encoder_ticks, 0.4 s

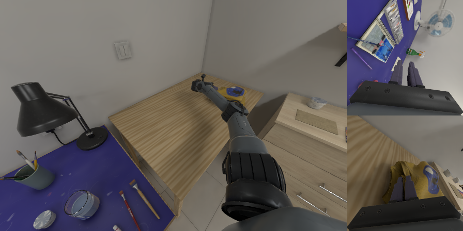R joints -22 74 37 52 -22 -91 -121, 123 -984 87, -69 -64 -34, -62 28 73, 9. L joints 19 27 -10 136 25 -90 -84, 543 321 176, 89 20 -41, 40 9 91, 18. Torso joints 199. Base. Head -72 42. Camera 186 -79 559, 23 -71 -67, -95 -31 0
1797,2894,2472,2635,1803,1012,667,9,2263,2351,1938,3595,2337,1026,1090,18,199,0,0,2048,1230,2527

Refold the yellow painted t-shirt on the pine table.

1829,2898,2432,2623,1810,1003,664,24,2263,2350,1939,3595,2337,1026,1089,18,199,0,0,2048,1231,2526
